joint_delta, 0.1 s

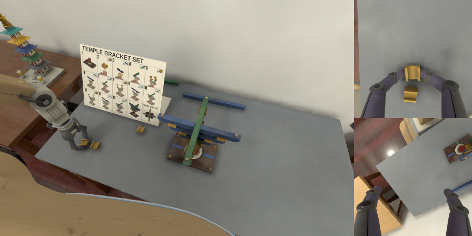R joints 135 39 -114 110 -84 34 95, 353 -292 422, 0 0 -100, 49 87 -1, 126, tips 0 -74 146, 0 74 147. L joints 68 70 -125 80 -33 0 -58, 245 550 19, 0 0 -100, 95 32 0, 27, tips 0 21 146, 0 -22 147. Torso joints 601. Base. Head 23 54. Camera 83 30 700, 53 22 -82, 39 -92 0

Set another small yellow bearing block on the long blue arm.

L500500500500500500500484t500489496i500516494 B500500500
